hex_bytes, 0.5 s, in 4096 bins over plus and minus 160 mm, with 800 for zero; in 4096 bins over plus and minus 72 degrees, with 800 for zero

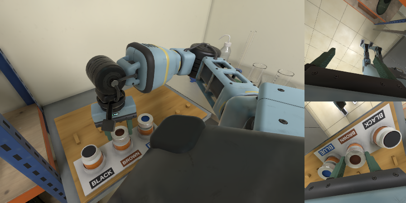R -103 361 279, 0 100 0, -94 0 -35, 54. L -331 161 -279, 0 100 0, 55 0 83, 110. Base. Head -56 40. Camera 455, 0 64 77, 100 0 0

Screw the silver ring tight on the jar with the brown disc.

8068067DF80580CD1A666800800800800800800000800800800800800
